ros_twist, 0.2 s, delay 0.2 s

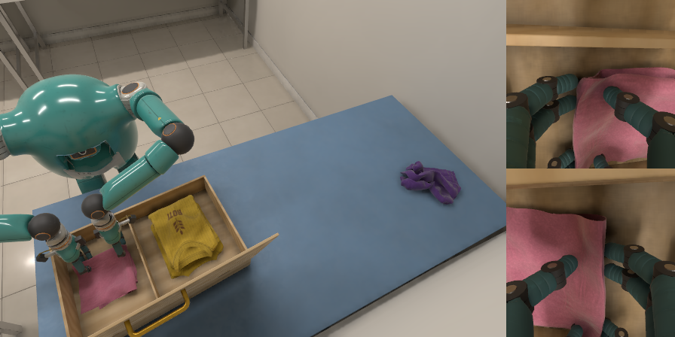R 482 -111 40, 15 4 -99, -99 -5 -16, 24, tips 0 -21 145, 12 20 146, -12 20 147. L 480 0 40, 16 -5 -99, 99 4 16, 24, tips 0 21 146, 12 -20 147, -12 -20 147. Base. Camera 971 190 1030, -49 31 -82, 47 88 5

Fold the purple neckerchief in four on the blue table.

right_twist: {linear: {x: -0.012, y: -0.002, z: 0.025}, angular: {x: -0.01, y: 0.34, z: 0.04}}
right_gripper: {position: 0.026}
right_thumb: {thumb_x: 0.000, thumb_y: 0.000, thumb_z: 0.000}
right_index: {index_x: 0.000, index_y: 0.000, index_z: 0.000}
right_middle: {middle_x: 0.000, middle_y: 0.000, middle_z: 0.000}
left_twist: {linear: {x: -0.013, y: -0.002, z: 0.023}, angular: {x: -0.01, y: 0.33, z: -0.04}}
left_gripper: {position: 0.026}
left_thumb: {thumb_x: 0.000, thumb_y: 0.000, thumb_z: 0.000}
left_index: {index_x: 0.000, index_y: 0.000, index_z: 0.000}
left_middle: {middle_x: 0.000, middle_y: 0.000, middle_z: 0.000}
cmd_vel: {linear: {x: 0.000, y: 0.000}, angular: {z: 0.00}}
